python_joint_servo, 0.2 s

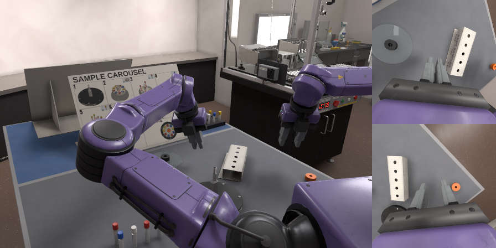R joints 128 23 71 99 77 94 55, 511 -39 119, 33 -3 -94, -21 -98 -4, 36. L joints 122 53 66 92 91 82 -8, 584 226 92, 26 -31 -92, -35 -91 21, 10. Torso joints 575. Base. Camera -242 398 511, 91 -15 -39, -16 -99 1
right.servo_j([2.236, 0.401, 1.248, 1.724, 1.340, 1.642, 0.964])
right.gripper.move(0.036)
left.servo_j([2.123, 0.925, 1.159, 1.608, 1.596, 1.425, -0.135])
left.gripper.move(0.010)
torso.move(0.575)
base.move(0.000, 0.000, 0.000)

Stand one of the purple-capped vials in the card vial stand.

right.servo_j([2.272, 0.423, 1.232, 1.768, 1.338, 1.675, 0.924])
left.servo_j([2.211, 1.000, 1.085, 1.619, 1.478, 1.501, -0.019])
left.gripper.move(0.009)
